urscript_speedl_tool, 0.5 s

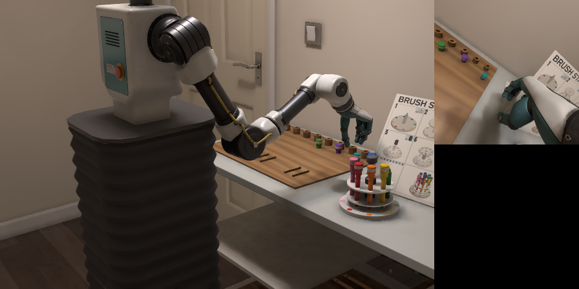R 408 562 1654, 3 100 3, 84 -4 54, 33, tips 15 23 124, 24 71 125, 7 71 125, -10 40 66, -22 39 59. Base. Camera 691, -1 32 95, 100 3 0

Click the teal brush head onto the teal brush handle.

speedl(in_tool([0.130, 0.162, 0.099, 0.01, -0.01, 0.07]), a=5)
rq_move(167)
set_thumb([0.000, 0.000, 0.000])
set_index([0.000, 0.000, 0.000])
set_middle([0.000, 0.000, 0.000])
set_ring([0.000, 0.000, 0.000])
set_little([0.000, 0.000, 0.000])
set_base([0.000, 0.000, 0.000])
